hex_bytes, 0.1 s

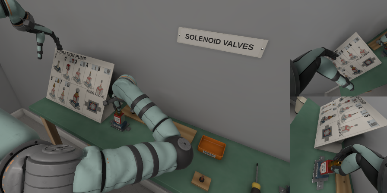R -118 514 616, 0 100 0, -39 0 92, 15, tips 13 25 104, 21 51 105, 5 55 106. L -355 248 634, 0 100 0, -34 0 -94, 81, tips 13 10 103, 18 -89 104, 3 -90 105. Base. Camera 617, 1 58 81, 100 -1 0

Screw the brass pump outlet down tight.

80280580180B801A96FF9800800800800800800800800800800800800800800800000800800800800800800800800800800800800
